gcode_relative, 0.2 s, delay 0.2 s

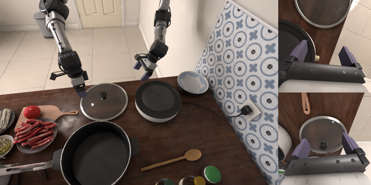R 576 -358 134, 0 0 -100, -98 -17 0, 94. L 519 -34 134, 10 -55 -83, -98 -17 0, 94. Base. Camera 1099 -185 705, -60 16 -78, 20 98 4

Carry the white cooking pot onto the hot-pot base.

M100 (base) 47.1 -0.1 -1.3
